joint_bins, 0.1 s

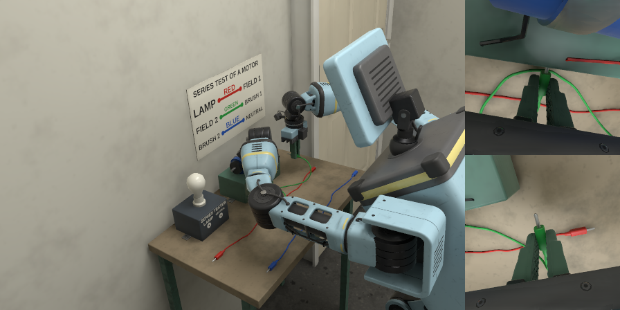R joints 140 32 -97 82 -79 93 -130, 600 -192 92, 0 0 -100, -1 -100 0, 11. L joints 121 4 -74 63 83 -93 58, 613 -28 45, 2 -17 -99, 0 -99 17, 11. Torso joints 257. Base. Camera -124 1005 872, 57 -66 -48, -79 -61 -10

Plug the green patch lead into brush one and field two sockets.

128 128 128 128 128 128 128 0 128 128 128 128 128 128 128 0 128 128 128 128
